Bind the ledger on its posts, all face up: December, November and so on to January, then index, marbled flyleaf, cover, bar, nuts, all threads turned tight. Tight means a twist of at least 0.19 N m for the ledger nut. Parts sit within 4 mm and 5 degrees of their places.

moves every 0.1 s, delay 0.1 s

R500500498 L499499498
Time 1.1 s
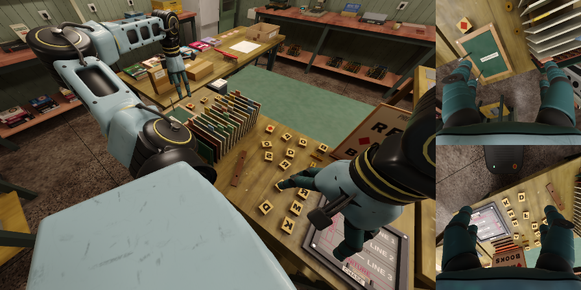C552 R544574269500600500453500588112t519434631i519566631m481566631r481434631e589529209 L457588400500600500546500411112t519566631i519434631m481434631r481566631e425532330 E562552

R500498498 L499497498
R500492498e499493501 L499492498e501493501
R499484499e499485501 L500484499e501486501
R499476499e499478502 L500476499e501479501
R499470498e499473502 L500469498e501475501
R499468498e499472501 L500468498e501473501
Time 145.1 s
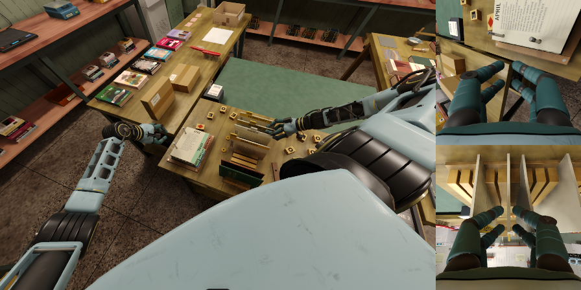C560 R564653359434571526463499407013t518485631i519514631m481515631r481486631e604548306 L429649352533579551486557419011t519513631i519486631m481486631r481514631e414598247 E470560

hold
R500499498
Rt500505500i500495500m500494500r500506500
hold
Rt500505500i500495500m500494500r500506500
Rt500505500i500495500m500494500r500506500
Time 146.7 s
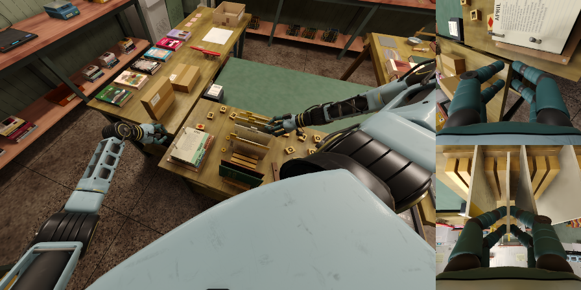C560 R561646361434571526463499407000t518493630i519507631m481507631r481493631e603541307 L429649352533579551486557419011t519513631i519486631m481486631r481514631e414598247 E470560

R467426510e479441497
R466424510e476443494
R464427510499500503500e476450492
R460432508498500507500e479461492
R454449504495502514500e490483496
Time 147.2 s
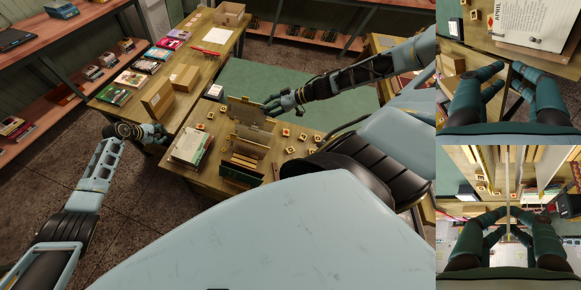C560 R548616366434571526463499407000t518493629i519507631m481507631r481493631e595517305 L429649352533579551486557419011t519513631i519486631m481486631r481514631e414598247 E470560

R449471499493503522500e506510502
R447491494491505529500e519536508
R447504491490505532500e526557512
R448511488489506533500e527569511
R448515485488507533500e524575508
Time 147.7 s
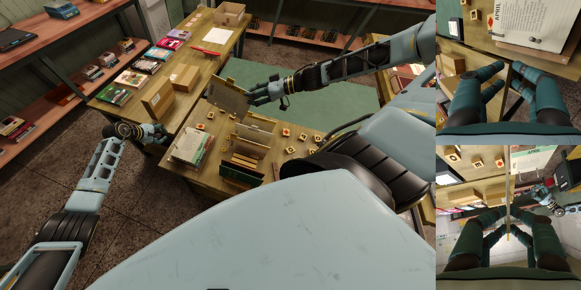C560 R527604366417551523462479410000t518493629i519507631m481507631r481493631e596520305 L430648352533579551486557419011t519513631i519486631m481486631r481514631e414598247 E470560

R448516481488510532500
R449517477488512531500
R449517472487515530500
R450517468486516528500
R452518464485518526500
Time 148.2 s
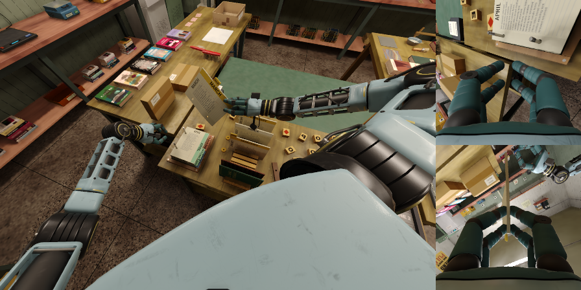C560 R506609359406514530467447422000t518493629i519507631m481507631r481493631e603550307 L429648352533579551486557419011t519513631i519486631m481486631r481514631e414598247 E470560

R454518461485520524500
R455517459484522523500
R456517457483523521500
R458518456483523521500t500526483i500460465r500541463
R459519457483522520500
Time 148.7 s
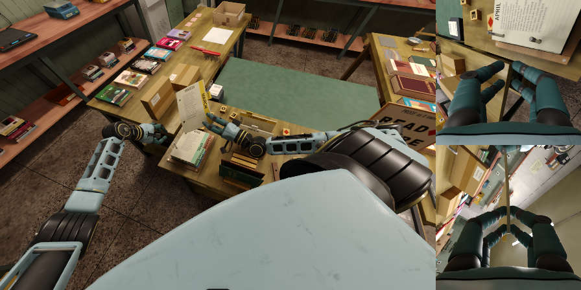C560 R487615344417491555472421445000t518493629i519507631m481507631r481493631e598585298 L429648352533579551486557419011t519513631i519486631m481486631r481514631e414598247 E470560

R461521460484521521500
R463523464484520523500
R468530471486518525500
R475539479489516528500
R482549488492512527500
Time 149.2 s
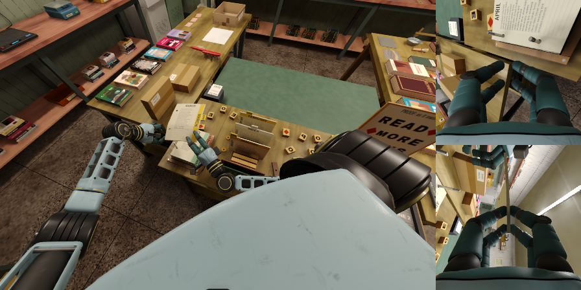C560 R472625330443484580488405472000t518493630i519507631m481507631r481493631e576612277 L430648352533579551486558419011t519513631i519486631m481486631r481514631e415598248 E470560

R485558496495508523500
R490555500496505515500
R495544501493503505500
R500531500490502496500
R504523499487501492500e504499495
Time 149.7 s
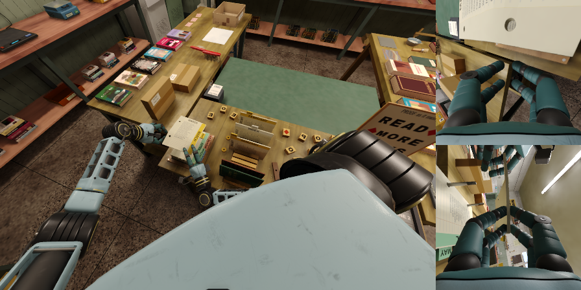C560 R466646328460477588513403480000t518493630i519507631m481507631r481493631e553618272 L430648352533579551486557419011t519513631i519486631m481486631r481514631e415598248 E470560

R506518498487501491500
R505515498488501491500t500525484
R504512499491501493500
R502508499
R501503499497500498500
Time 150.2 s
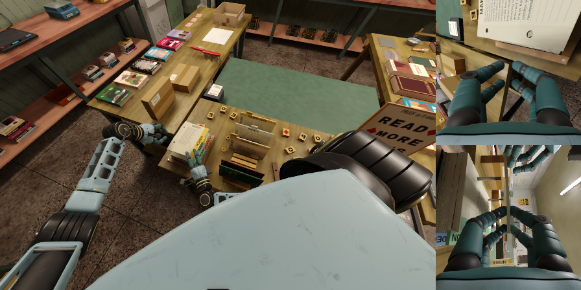C560 R467655328460497591502400497000t518493630i519507631m481507631r481493631e555618269 L430649352533579551486558419011t519513631i519486631m481486631r481514631e415598248 E470560

R501501499
hold
hold
hold
hold
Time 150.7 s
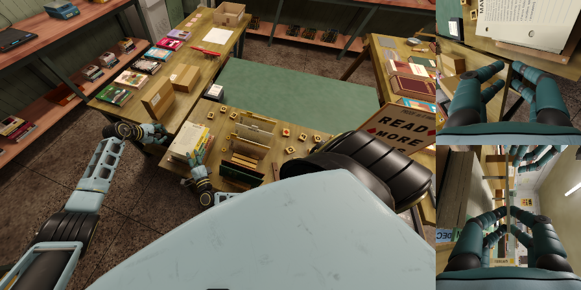C560 R468656328460500592500400500000t518493630i519507631m481507631r481493631e556618269 L430648352533579551486558419011t519513631i519486631m481486631r481514631e415598248 E470560

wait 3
R501500500
hold
hold
R499500501500501500500
R497500502
R496501502499501500500
R497501501
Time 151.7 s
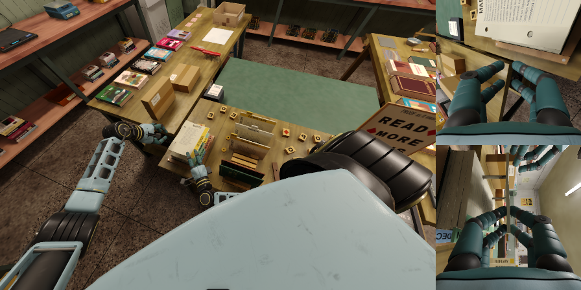C560 R467656329460500592500400500000t518493630i519507631m481507631r481493631e555618269 L430649352533579551486558419011t519513631i519486631m481486631r481514631e415598248 E470560

R497501499499501499500
R498501498
hold
R500501499499500500500
R501504500497500499500
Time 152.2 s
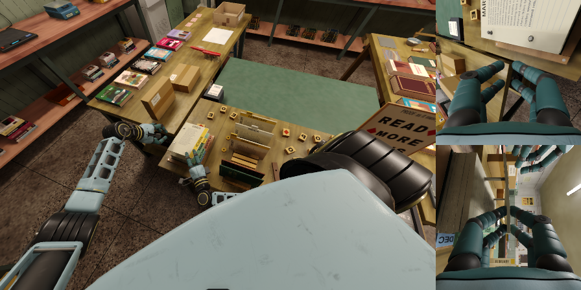C560 R466657329461501592499400501000t518493630i519507631m481507631r481493631e553618269 L430649352533579551486558419011t519513631i519486631m481486631r481514631e415598248 E470560

R501506500496500499500
R501506499
R501503499
Rt500524485i500460464m500459464
hold
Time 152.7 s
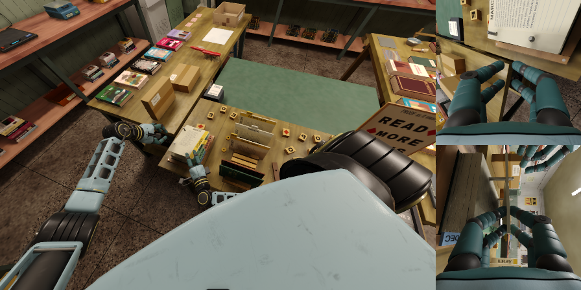C560 R466659329461505592498400505000t518493630i519507631m481507631r481493631e553618268 L430649352533579551486558419011t519513631i519486631m481486631r481514631e415598248 E470560

hold
R501500499499500499500t500513494i500476485m500476485r500525485
R501500499497500498500t500501500i500501500m500501500r500501500
R501501499494500497500t500498500i500502500m500502500r500498500
R500501499491500497500t500496500i500504500m500504500r500496500
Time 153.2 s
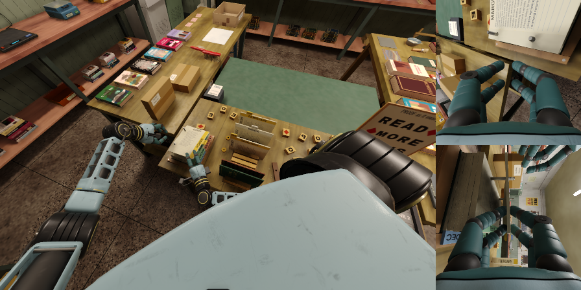C560 R466659329461507592497400507000t518492630i519509631m481509631r481492632e554618268 L430649352533579551486558419011t519513631i519486631m481486631r481514631e415598248 E470560

R500503499488500495500t500496499i500503499m500503499r500496499
R500503500485500494500
R500504499482500492500t500499500e504499489
R501504499481500492500t500501500i500501500r500499500
R501504496481499493500
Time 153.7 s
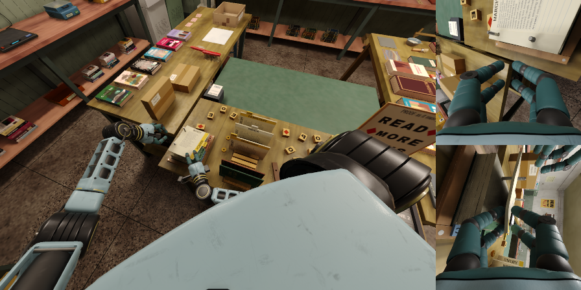C560 R466661329463529588488404527008t518488630i519512630m481512631r481488631e556618264 L430649352533579551486558419011t519513631i519486631m481486631r481514631e415598248 E470560

R503503493484499494500
R507502484490500496500
R510498478
R513486479502498500500
R514472487507495502500
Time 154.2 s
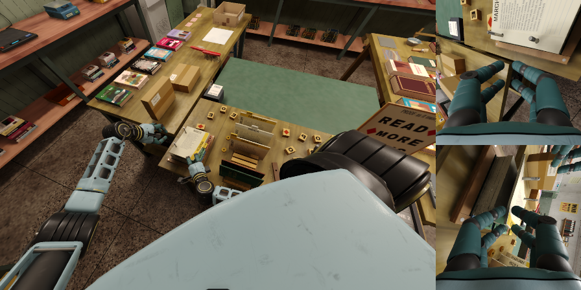C560 R468662324465546582482411542007t518489630i519512630m481512631r481488631e558617259 L430648352533579551486558419011t519513631i519486631m481486631r481514631e415598248 E470560

R515459502513491504500t500498501i500501500m500502500r500498500
R517451515518487506500i500502500
R520447526523483506500t500497501
R523446533525479506500i500501501
R526448537526477503500
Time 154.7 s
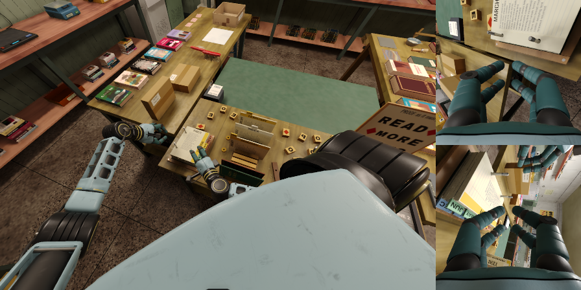C560 R475644328450526582482404520011t518487630i519514630m481514631r481486631e573613262 L430648352533579551486558419011t519513631i519486631m481486631r481514631e415598248 E470560

R528453539524475501500
R530460541523473497500
R532467543521472494500
R537475543520473491500
R541480542518473488500
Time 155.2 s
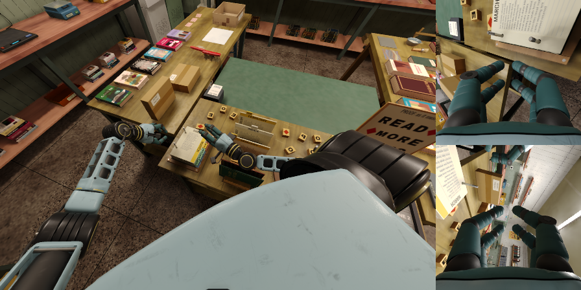C560 R486626344422503562481404481012t518486631i519514631m481514631r481486631e594597285 L430648352533579551486558419011t519513631i519486631m481486631r481514631e414598248 E470560

R550482538517474485500
R559483533516476482500
R568484526515478479500
R574485520514480478500
R578486513513482477500
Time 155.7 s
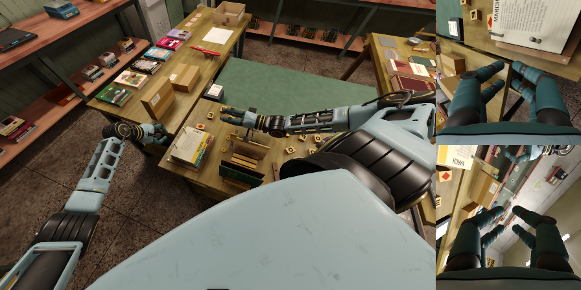C560 R509620358406513533471418451012t518486631i519514631m481514631r481486631e603562305 L430648352533579551486557419011t519513631i519486631m481486631r481514631e414598247 E470560

R580487508512484477500
R580489504511486478500
R581491501511488478500
R581494500511488478500
R581497499513489477500
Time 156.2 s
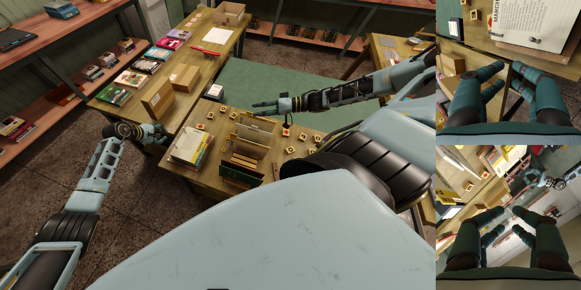C560 R543616361410540517460440431012t518486631i519514631m481514631r481486631e601534307 L429648352533579551486557419011t519513631i519486631m481486631r481514631e414598247 E470560

R579505501515488476500
R575515502517488476500
R563533505520489477500
R548548508523490479500
R528560511523491483500
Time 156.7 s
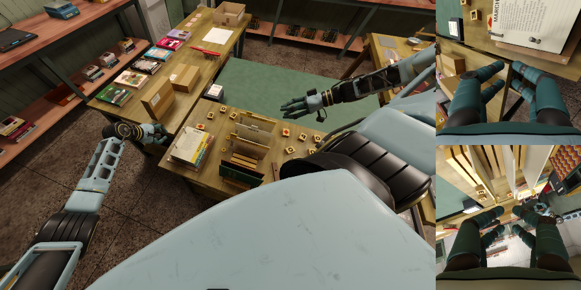C560 R574622363425564516458472414012t518486631i519514631m481514631r481486631e599527307 L429648352533579551486558419011t519513631i519486631m481486631r481514631e414598247 E470560

R512562511520493486500
R499552510515495491500
R492538507509498494500
R492521503
R494510500502500499500
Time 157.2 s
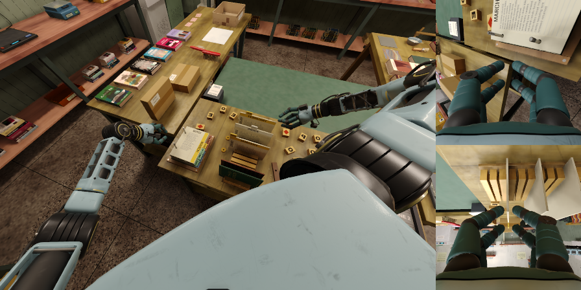C560 R578643368434571525464499407012t518486631i519514631m481514631r481486631e603544306 L429648352533579551486557419011t519513631i519486631m481486631r481514631e414598247 E470560

hold
hold
hold
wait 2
R499499497
R498498497
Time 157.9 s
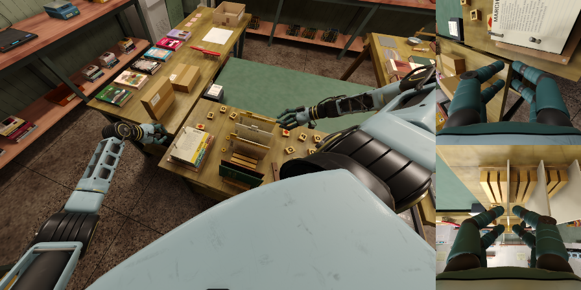C560 R577645369434571526464500407012t518486631i519514631m481514631r481486631e603547306 L429648352533579551486557419011t519513631i519486631m481486631r481514631e414598247 E470560

hold
hold
hold
R495504500
R491509502
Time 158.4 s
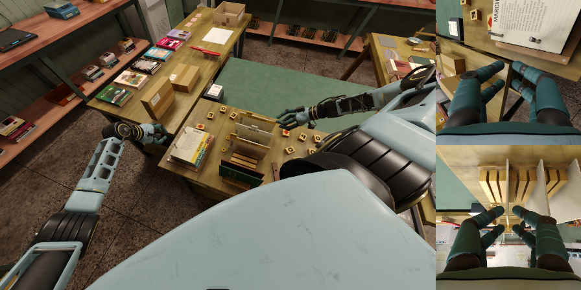C560 R577645368434571526464500407012t518486631i519514631m481514631r481486631e603546306 L429648352533579551486557419011t519513631i519486631m481486631r481514631e414598247 E470560

R485515505
R482517506499500500500
R482517506
R486514505
R491509503
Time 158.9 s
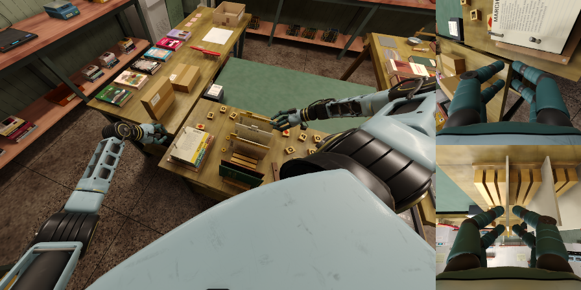C560 R571651371434571525464499407012t518486631i519514631m481514631r481486631e604554306 L429648352533579551486557419011t519513631i519486631m481486631r481514631e414598247 E470560

hold
R498500499
hold
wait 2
Rt500504500i500494499m500496500r500505500
hold
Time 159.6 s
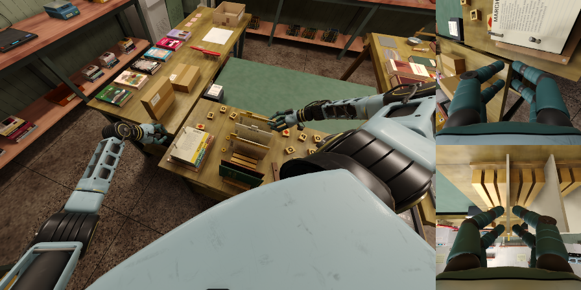C560 R569653372434571525464499407012t518486631i519514631m481514631r481486631e604558306 L429648352533579551486557419011t519513631i519486631m481486631r481514631e414598247 E470560

Rt500504500i500495500m500496500
Rt500504500i500496500m500496500r500505500
Rt500504500i500496500m500496500r500505500
Rt500499500i500501500m500496500r500505500
Rt500505497i500490495m500491496r500509496
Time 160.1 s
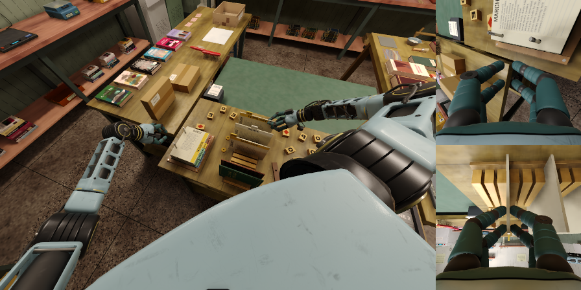C560 R569653372434571525464499407002t518491631i519509631m481510631r481491631e604558306 L429648352533579551486557419011t519513631i519486631m481486631r481514631e414598247 E470560

Rt500517490i500473483m500474484r500525484
Rt500527483i500461469m500462470r500537469
Rt500528481i500460466m500460466r500539465
R497494499t500527482i500461467m500461467r500539466
R492487500r500538467
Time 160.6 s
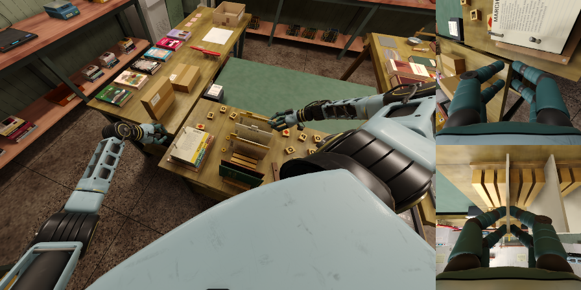C560 R569653372434571525464499407000t518493629i519506630m481508630r481494630e604558306 L429648352533579551486557419011t519513631i519486631m481486631r481514631e414598247 E470560

R484474504t500526483
R476459507
R465449510500501503500
R456446510499502510500
R448451508498504518500
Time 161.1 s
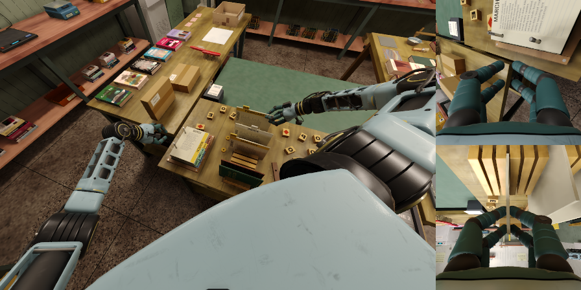C560 R562642374434571525463499407000t518493629i519506630m481508630r481494630e603548307 L429648352533579551486557419011t519513631i519486631m481486631r481514631e414598247 E470560

R445459506497506526500
R443467504496507531500
R443471502496508533500
R443475498496510533500
R442479492495511533500
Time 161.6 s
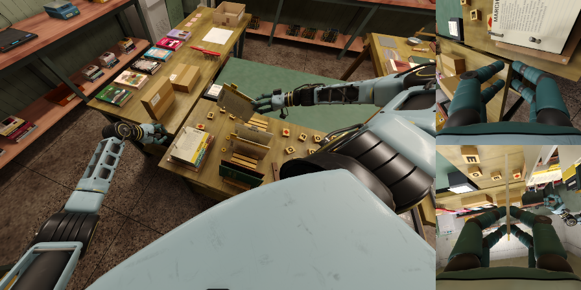C560 R539625378416546529459482411000t518493629i519506630m481508630r481494630e603549307 L429648352533579551486557419011t519513631i519486631m481486631r481514631e414598247 E470560

R441484484493513532500
R441488477491514531500
R442492469489516529500
R443496463487517528500
R444500457485518526500
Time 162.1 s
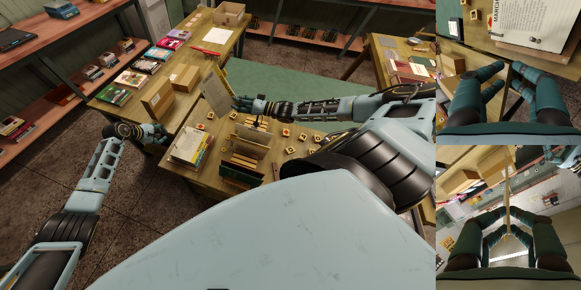C560 R515617372410510543458453422000t518493629i519506630m481508630r481494630e603560306 L429648352533579551486557419011t519513631i519486631m481486631r481514631e414598247 E470560

R445503452483518525500e489565475
R446506448482518524500e483574466
R447507445482518523500
R447509444482517523500
R448511445482517523500
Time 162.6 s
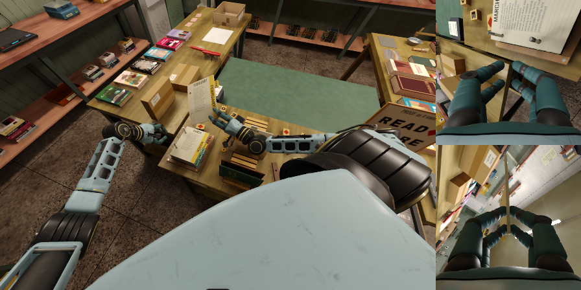C560 R492618354424492565463423448000t518493629i519506630m481508630r481494630e598587296 L430648352533579551486557419011t519513631i519486631m481486631r481514631e414598247 E470560

R451515447483516524500
R454519450484515526500
R460528456487514528500
R469539465490511530500e438528477
R478550476495508528500e440519490
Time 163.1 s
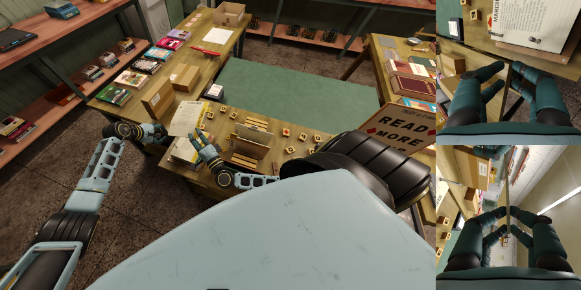C560 R473625334446486583486404475000t518493629i519506630m481508630r481494630e575612276 L430648352533579551486558419011t519513631i519486631m481486631r481514631e415598248 E470560

R484559487498505523500e441513499
R490555494497503514500t500526484i500461468m500461466r500538466e452508500
R495543497494502504500
R501530498490501496500
R504522498488501492500
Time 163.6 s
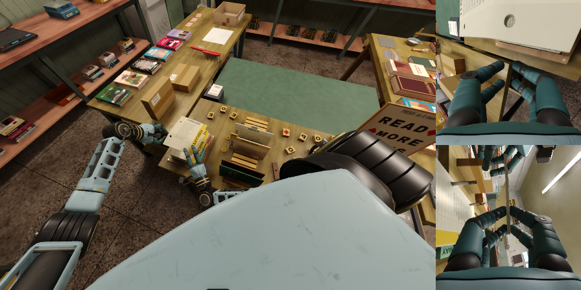C560 R466647328460478589513403481000t518493629i519506630m481508630r481494630e553618273 L430649352533579551486557419011t519513631i519486631m481486631r481514631e415598248 E470560

R506518498487501491500
R505516498488501491500
R504512499491501493500
R502507499494500496500
R501503499497500498500
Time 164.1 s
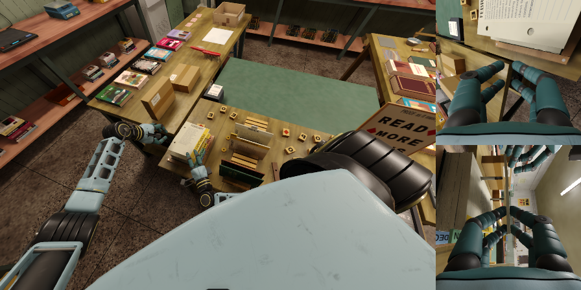C560 R468655328460497591502400497000t518493629i519506630m481508630r481494630e555618269 L430649352533579551486558419011t519513631i519486631m481486631r481514631e415598248 E470560

hold
R501500499
hold
hold
hold
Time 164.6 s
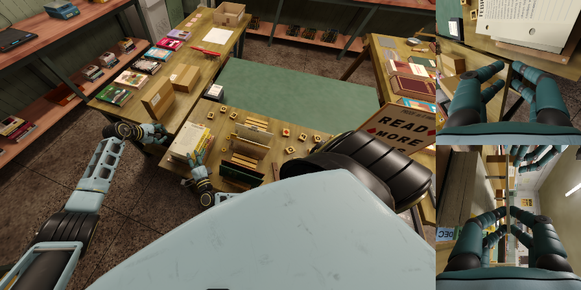C560 R468656328460500591500400500000t518493629i519506630m481508630r481494630e556618269 L430649352533579551486558419011t519513631i519486631m481486631r481514631e415598248 E470560

hold
R502500500
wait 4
R498500501
R495501503
R494501504499500500500
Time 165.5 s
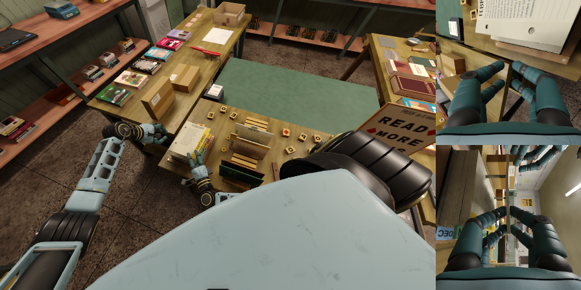C560 R468656328460500591500400500000t518493629i519506630m481508630r481494630e556618269 L430649352533579551486558419011t519513631i519486631m481486631r481514631e415598248 E470560

R495501503
R496501500499500499500
R498500498t500525485m500460465r500539465
R499501498499500499500
hold
